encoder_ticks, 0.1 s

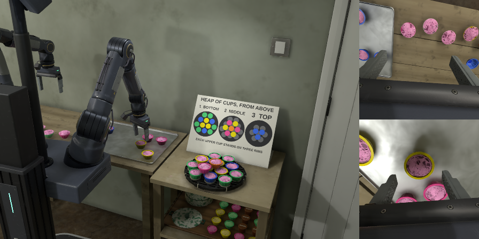R joints -17 40 -27 111 -12 27 34, 447 -239 821, 8 -4 -100, 48 88 0, 78. L joints -4 10 0 102 -21 70 12, 410 252 1031, 0 0 -100, 0 100 0, 110. Torso joints 495. Base. Camera -1058 -902 1644, 87 27 -41, 30 -95 2
1859,2500,1743,3310,1915,2353,2439,78,1997,2166,2043,3208,1807,2849,2180,110,495,0,0,2048

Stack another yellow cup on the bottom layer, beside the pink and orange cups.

1864,2510,1745,3308,1916,2344,2438,78,1997,2167,2043,3208,1807,2849,2180,110,495,0,0,2048
